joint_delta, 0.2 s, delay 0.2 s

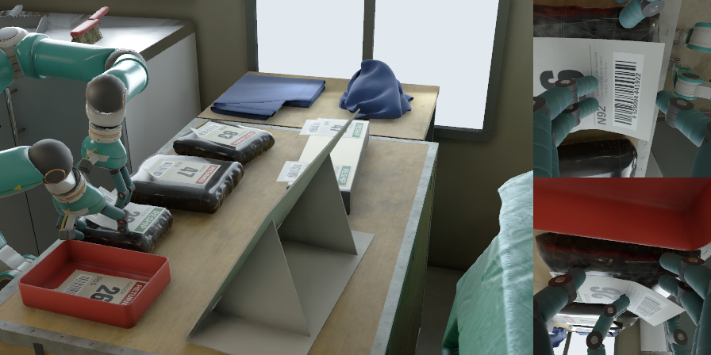R joints 102 65 -60 90 111 -74 -150, 564 -105 59, -8 52 -85, -97 -25 -6, 70, tips 0 -44 146, 12 43 146, -12 43 146. L joints 118 31 -64 74 -85 102 -105, 519 -35 74, -19 -3 -98, -98 -8 19, 53, tips 0 40 144, 12 -31 147, -12 -30 147. Torso joints 285. Base. Camera 1290 -990 713, -35 82 -45, 92 38 -3

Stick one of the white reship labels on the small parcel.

R490490487496483508498503t500497500i500500500m500501502 L514491466451539487466502t500497502i500495500m500495500
